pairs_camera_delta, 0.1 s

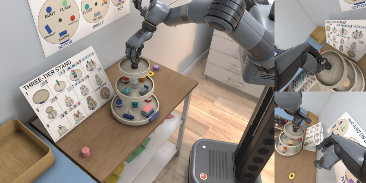R 40 -409 1206, 0 73 68, -88 32 -34, 42, tips 17 18 124, 26 76 125, 6 76 125, -13 40 67. L -9 -151 1105, 1 74 68, 80 -41 44, 7, tips 18 -36 122, 25 -59 124, 6 -60 124, -14 -57 121. Base. Camera 970, 0 -74 -68

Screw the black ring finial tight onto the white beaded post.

R: position x=+0 y=+0 z=+0 rotation rx=+0.1 ry=+0.0 rz=+0.0 grip=+1 thumb thumb_x=+0 thumb_y=+0 thumb_z=+0 index index_x=+0 index_y=+0 index_z=+0 middle middle_x=+0 middle_y=+1 middle_z=+0 ring ring_x=+0 ring_y=+0 ring_z=+0 | L: position x=-1 y=+0 z=-1 rotation rx=+0.5 ry=+11.8 rz=+11.5 grip=-7 thumb thumb_x=-1 thumb_y=-5 thumb_z=-2 index index_x=+0 index_y=+2 index_z=+0 middle middle_x=+0 middle_y=+1 middle_z=+0 ring ring_x=+0 ring_y=+1 ring_z=+0 | base forward=+0 left=+0 turn_left=+0.0
